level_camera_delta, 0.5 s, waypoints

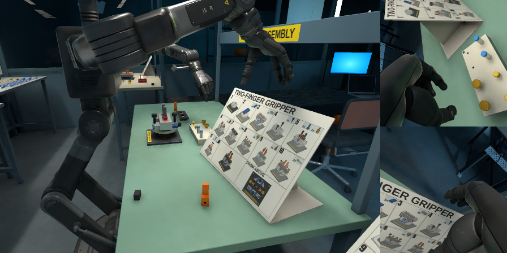R 207 100 630, 0 100 0, 98 0 20, 96, tips 15 -12 123, 21 106 124, 4 106 125, -13 107 122, -28 104 102. L 70 256 1073, 23 97 10, -37 0 93, 16, tips 15 -25 124, 15 -69 126, 7 -43 74, -10 -41 66, -22 -39 59. Base. Camera 429, 0 35 94, 100 0 0

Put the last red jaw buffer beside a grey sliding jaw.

R500500500500500500500t500500500 L586527557501422499501t500500500i500500500m500500499r500500500l500500500 B500500500
